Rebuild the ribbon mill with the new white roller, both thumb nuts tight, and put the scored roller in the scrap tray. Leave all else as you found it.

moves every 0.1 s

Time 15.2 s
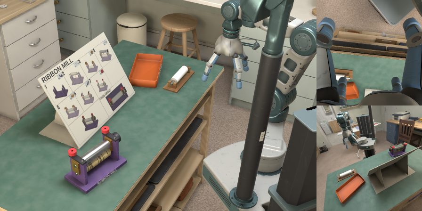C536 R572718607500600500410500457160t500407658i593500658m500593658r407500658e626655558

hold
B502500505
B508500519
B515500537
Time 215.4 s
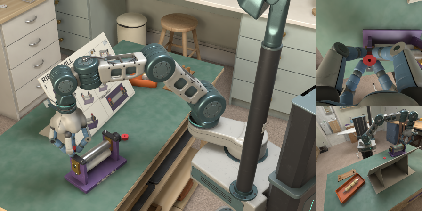C536 R438736514500600500599500511020t500480657i521500656m500520657r481500657e506670541

R500504500
R500504500
R500504500
R500503500
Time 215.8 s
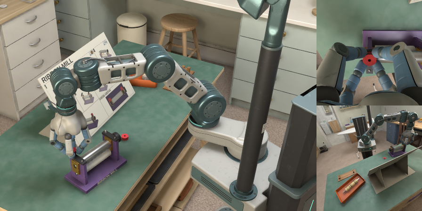C536 R438738514500600500599500511020t500480657i521500656m500520657r481500657e506670541

R500502500
hold
R500500500
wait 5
R500500500500514500500
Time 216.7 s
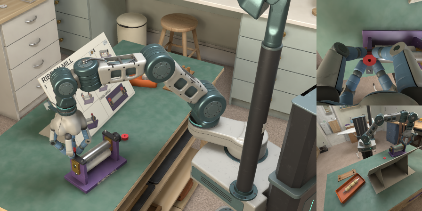C536 R438738514500600500600500509020t500480657i521500656m500520657r481500657e506670541

R500500500500529500500
R500500500500544500500
R500500500500554500500
R501500500500559500500
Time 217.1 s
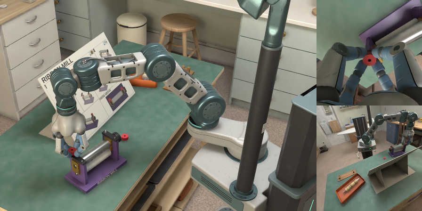C536 R438738514500600500583500444020t500480657i521500656m500520657r481500657e506669540

R501500500500559500500
R501500500500559500500
R501500500500560499500
R501500499500560499500
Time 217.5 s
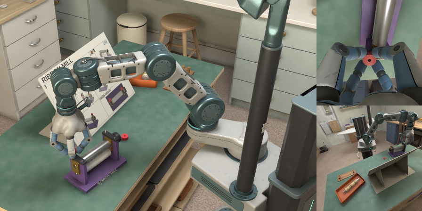C536 R438738514500600500510500400020t500480657i520500656m500520657r481500657e506668539

R501500499500559500500
R501500499500559500500
R501500499500560500500
R500500499500560500500
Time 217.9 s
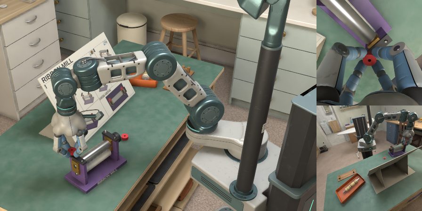C536 R438738514500600500430500429020t500480657i520500656m500520657r481500657e507666537

R500500499500559500500
R500500499500559500500
R500500499500560500500
R500500499499560500500
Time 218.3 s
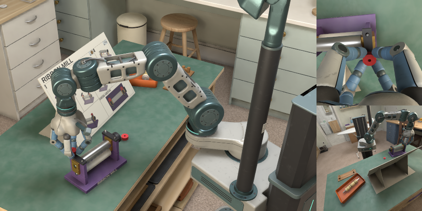C536 R438738514500600500400500509020t500480657i520500656m500520657r481500657e507665535

R500500499499559500500
R500500499500559500500
R500500499500560500500
R500500499500560500500
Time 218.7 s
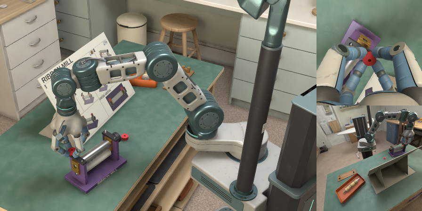C536 R439738514500600500443500582020t500480657i520500656m500520657r481500657e508664533

R500500499500559500500
R500500499500559501500
R500500499500560501500
R500500500500560500500
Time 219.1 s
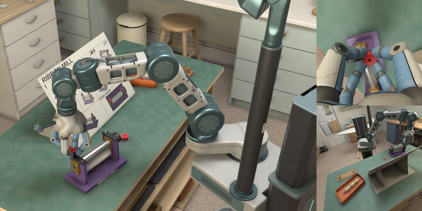C536 R439738514500600500527500596020t500480657i521500656m500520657r481500657e508663530

R500500500500560500500
R500500500500560500500
R500500500500555500500
R500500500500535500500
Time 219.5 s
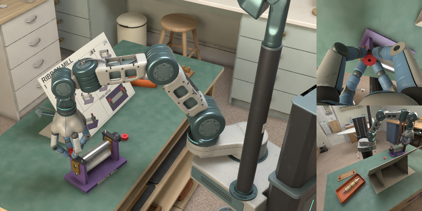C536 R438738514500600500588500547020t500480657i521500656m500520657r481500657e509663527

hold
R500500500500502500500
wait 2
Rt500508496i488500494m501486493r513500494
R500500500500497500500t500503499i496500498m500495498r504500498
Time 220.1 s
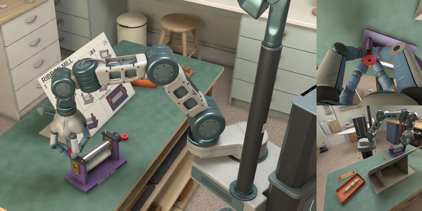C536 R438738514500600500591500542021t500480657i521500656m500520657r481500657e509664527

R500500500500486500500t500499500i501500500m500501500r499500500
R500500500500472500500t500497500i503500500m500503500r497500500
R500500500500457500500t500495500i505500500m500505500r495500500
R500500500500446500500
